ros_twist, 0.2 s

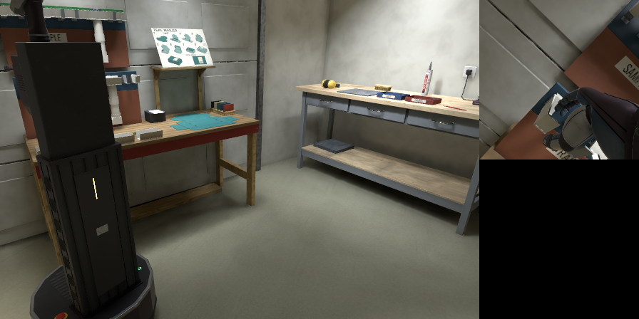R 759 -143 1081, 36 -7 -93, 90 -22 37, 43, tips 13 12 105, 20 67 105, 5 67 105, -8 34 54, -18 33 47. Base. Camera -1227 487 1301, 57 -74 -36, -79 -62 1

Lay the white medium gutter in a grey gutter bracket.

twist: {linear: {x: -0.159, y: -0.042, z: 0.029}, angular: {x: 0.01, y: 0.02, z: 0.00}}
gripper: {position: 0.081}
thumb: {thumb_x: 0.000, thumb_y: -0.055, thumb_z: -0.003}
index: {index_x: 0.000, index_y: 0.055, index_z: -0.006}
middle: {middle_x: 0.000, middle_y: 0.054, middle_z: 0.002}
ring: {ring_x: 0.000, ring_y: 0.000, ring_z: 0.000}
little: {little_x: 0.002, little_y: 0.000, little_z: 0.005}
cmd_vel: {linear: {x: 0.000, y: 0.000}, angular: {z: 0.00}}
